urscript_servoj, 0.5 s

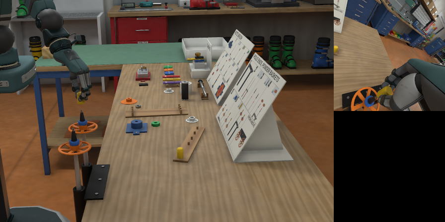R joints 50 18 114 11 0, 420 -411 246, 1 0 -100, 63 -77 1, 14, tips 16 30 124, 24 59 125, 7 59 125. Torso joints 618. Base. Camera 644 -1673 631, 2 94 -33, 100 -3 -2
servoj([0.8796, 0.3194, 1.9831, 0.1838, 0.0084])
rq_move(219)
set_thumb([0.016, 0.030, 0.124])
set_index([0.024, 0.059, 0.125])
set_middle([0.007, 0.059, 0.125])
set_torso([0.618])
set_base([0.000, 0.000, 0.0000])

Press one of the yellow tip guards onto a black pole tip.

servoj([0.8859, 0.3696, 1.9928, 0.1330, 0.0337])
rq_move(255)
set_thumb([0.016, 0.040, 0.121])
set_index([0.023, 0.054, 0.123])
set_middle([0.006, 0.055, 0.123])
set_base([0.000, 0.000, 0.0001])
